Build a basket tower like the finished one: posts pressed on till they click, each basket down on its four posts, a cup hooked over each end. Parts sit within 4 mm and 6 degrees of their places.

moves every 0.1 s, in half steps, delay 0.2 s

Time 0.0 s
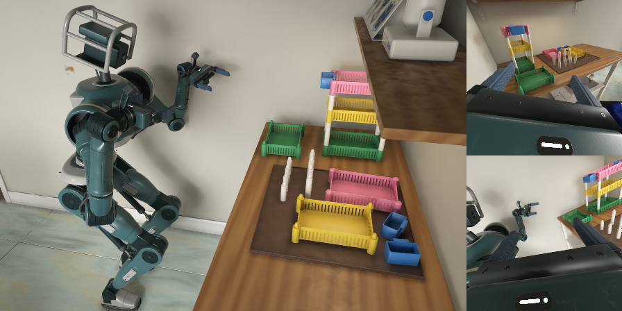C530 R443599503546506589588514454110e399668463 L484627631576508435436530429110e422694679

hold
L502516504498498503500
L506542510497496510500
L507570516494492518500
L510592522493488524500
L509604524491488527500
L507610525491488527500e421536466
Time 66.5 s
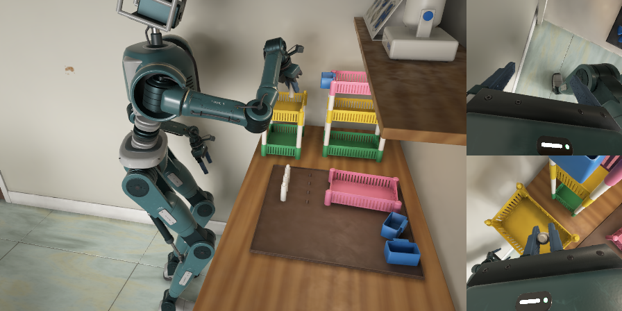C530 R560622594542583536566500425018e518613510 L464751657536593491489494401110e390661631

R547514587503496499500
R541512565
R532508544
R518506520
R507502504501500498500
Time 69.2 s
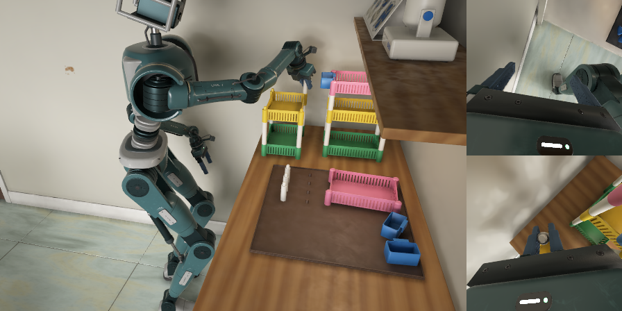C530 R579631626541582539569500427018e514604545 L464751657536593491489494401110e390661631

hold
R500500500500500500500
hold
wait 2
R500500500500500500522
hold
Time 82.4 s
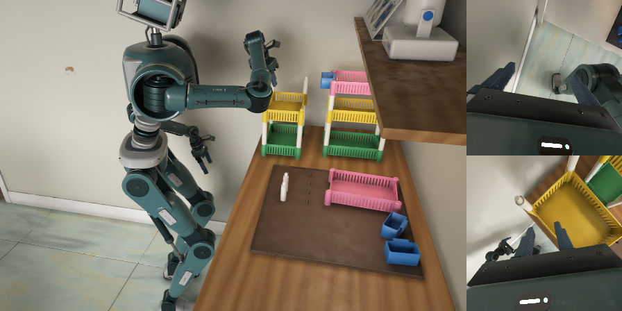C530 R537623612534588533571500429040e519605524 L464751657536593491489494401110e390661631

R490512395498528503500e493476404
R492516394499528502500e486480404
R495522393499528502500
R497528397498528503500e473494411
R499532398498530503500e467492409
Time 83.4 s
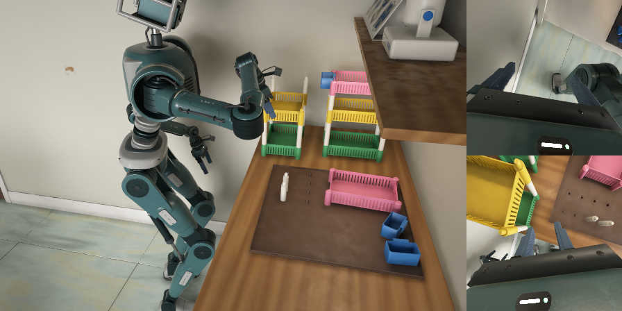C530 R534636552542590510522500402040e505606471 L464751657536593491489494401110e389661631

R510560415499526502500
R510564418499526502500
R511568421499526502500
R513570426499524502500
R511564437499518502500
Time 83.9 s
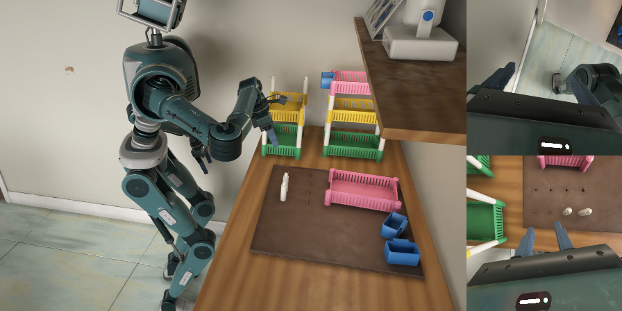C530 R536651530542591500499500400040e492611458 L464751657536593491489494401110e389661631

R508548454500510500500
R505532471
R503514488
hold
hold
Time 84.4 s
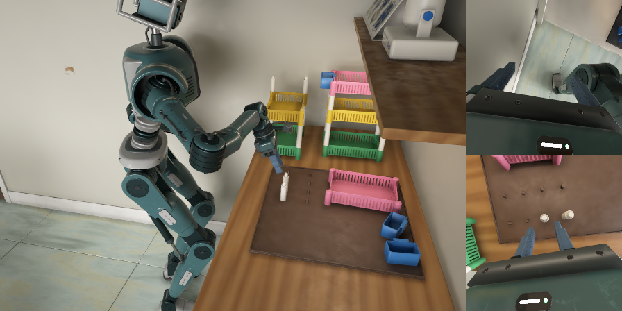C530 R539666515540591494485500401040e482614451 L464751657536593491489494401110e389661631

hold
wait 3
R507516500
R515532497501500498500
R520542498
R522544499
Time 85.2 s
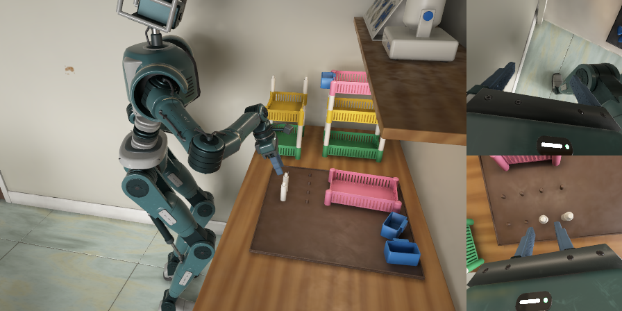C530 R540668515541591494485500401040e482615452 L464751657536593491489494401110e389661631

R520546498
R518546497
R517538498
R514530499
R508516498
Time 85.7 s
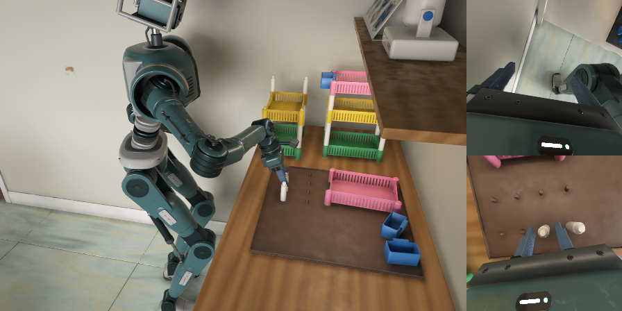C530 R546681514541591494485501401040e483620454 L464751657536593491489494401110e389661631

hold
hold
R499500502500500500460
hold
R500500500
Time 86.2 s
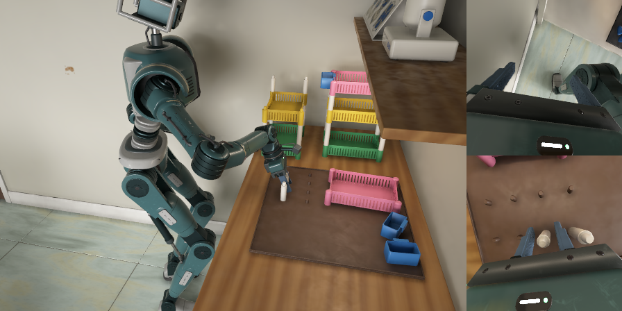C530 R547684514541591494485501401040e483621455 L464751657536593491489494401110e389661631

hold
hold
hold
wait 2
R501476503
R503450511500496500500
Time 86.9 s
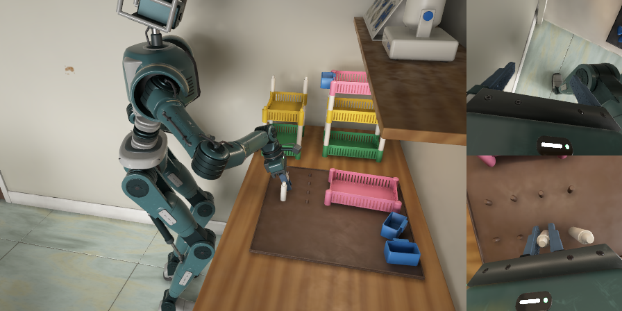C530 R547684514541591494485501401018e484621455 L464751657536593491489494401110e389661631

R508432535500486500500
R514424559500476500500e536478521
R517420570500470500500
R517418570500468500500
R515418569500466500500
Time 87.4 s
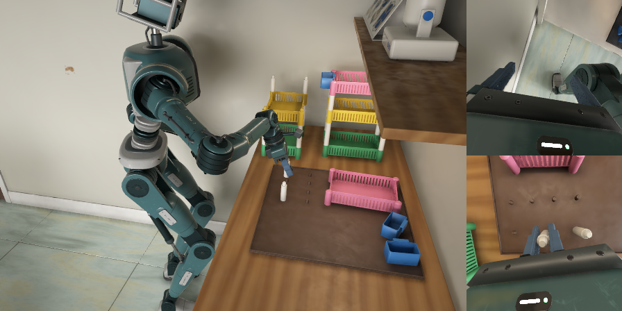C530 R549670521542591498495500400018e488617457 L464751657536593491489494401110e389661631

R517418570499466502500
R518418573501468503500
R517422575502468501500
R518424577500468500500
R519430578500468500500
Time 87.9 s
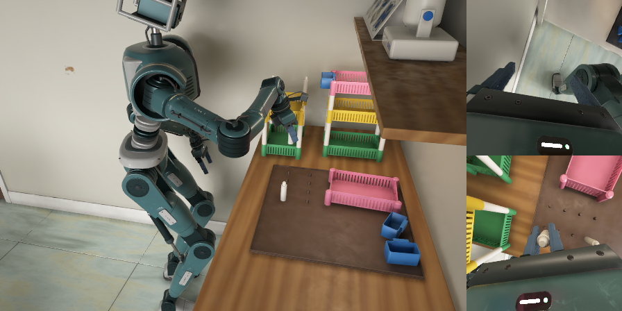C530 R553647541539591511526500404018e501610467 L464751657536593491489494401110e390661631

R519440583501468498500
R518452584501470498500
R516472572500482500500
R514488552500492500500
R507498527
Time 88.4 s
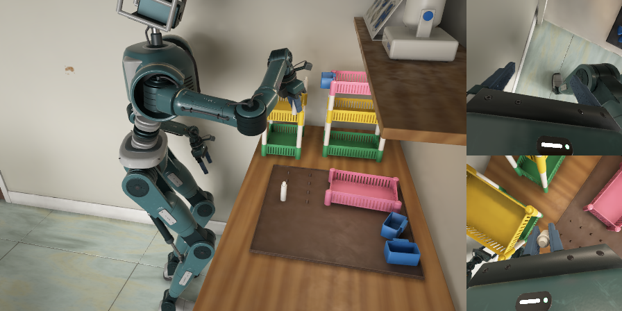C530 R558628565534591522556499417018e514602488 L464751657536593491489494401110e389661631

hold
hold
hold
hold
hold
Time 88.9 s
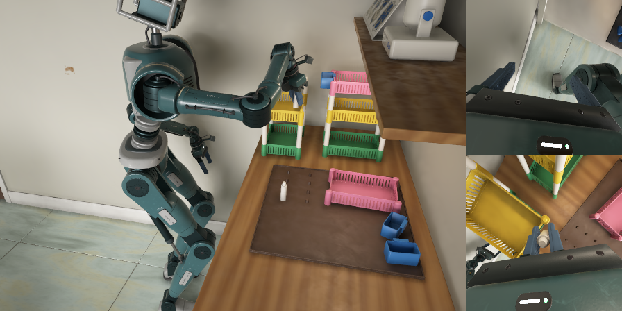C530 R560627570534591523557499418018e515601491 L464751657536593491489494401110e389661631

hold
R517502510
R533506519
R531512518501500498500
R522518513
R510522506
R503526502
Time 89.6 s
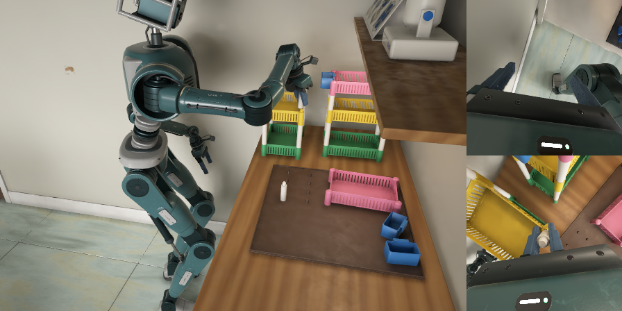C530 R565629573534591523557499418018e516602495 L464751657536593491489494401110e389661631

R500526500
R498526499
R499530497
R499538497
R499540497
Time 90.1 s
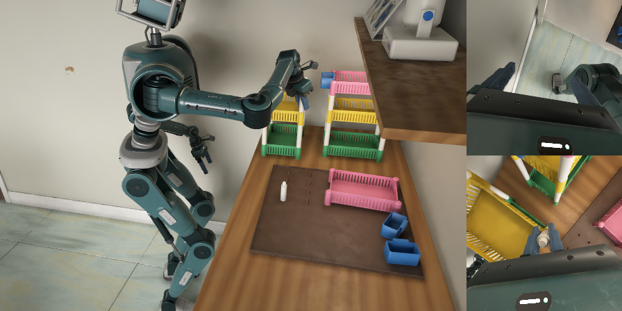C530 R566633574536590524557499418018e516604495 L464751657536593491489494401110e390661631

hold
R499532497
R499522497
R500514500
R500508500
R501506498
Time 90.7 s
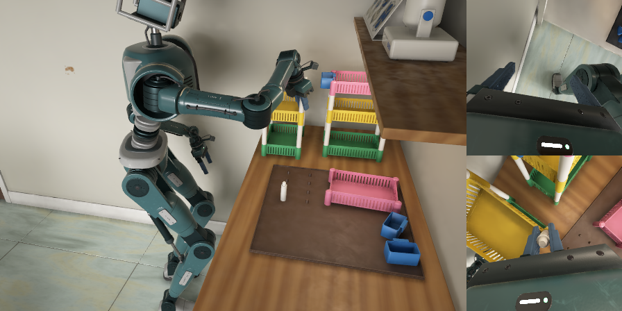C530 R566633574535590524557500418018e516605495 L464752657536593491489494401110e390661631

hold
hold
R500500500500500500500
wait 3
R500500500500500500522
hold
hold
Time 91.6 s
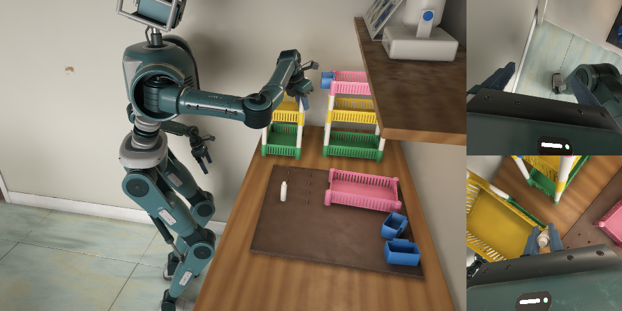C530 R566634574534591524557500418018e516604495 L464751657536593491489494401110e389661631

hold
hold
hold
R498494496
R491478492
R479466481500502500500
